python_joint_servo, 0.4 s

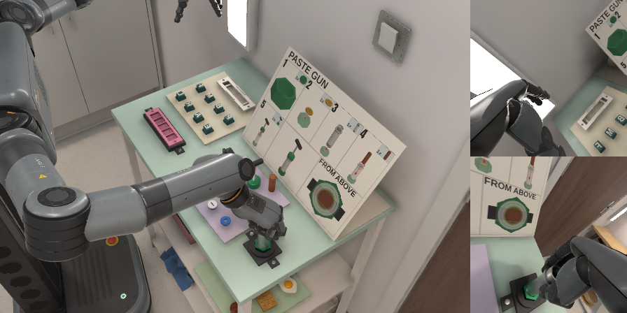R joints 98 98 -112 109 -118 54 -100, 539 -395 91, 3 1 -100, 81 -59 2, 18, tips 14 29 123, 25 63 125, 6 64 124, -13 40 61. L joints 46 62 -21 123 57 -97 51, 570 220 269, 0 0 -100, -100 0 0, 96, tips 17 13 122, 29 -106 123, 6 -107 125, -18 -107 121. Torso joints 609. Base. Camera 287 -934 1038, 21 61 -76, 95 -32 0
right.servo_j([1.714, 1.707, -1.959, 1.895, -2.054, 0.935, -1.739])
right.gripper.move(0.018)
right.move_thumb(0.014, 0.029, 0.123)
right.move_index(0.025, 0.063, 0.125)
right.move_middle(0.006, 0.064, 0.124)
right.move_ring(-0.013, 0.040, 0.061)
left.servo_j([0.799, 1.078, -0.371, 2.142, 0.997, -1.696, 0.891])
left.gripper.move(0.096)
left.move_thumb(0.017, 0.013, 0.122)
left.move_index(0.029, -0.106, 0.123)
left.move_middle(0.006, -0.107, 0.125)
left.move_ring(-0.018, -0.107, 0.121)
torso.move(0.609)
base.move(0.000, 0.000, 0.000)

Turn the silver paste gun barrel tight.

right.servo_j([1.677, 1.369, -1.903, 1.630, -1.873, 1.517, -0.974])
right.gripper.move(0.003)
right.move_thumb(0.021, 0.060, 0.111)
right.move_index(0.024, 0.047, 0.119)
right.move_middle(0.006, 0.050, 0.118)
right.move_ring(-0.013, 0.041, 0.058)
left.servo_j([0.800, 1.077, -0.373, 2.141, 0.996, -1.696, 0.891])
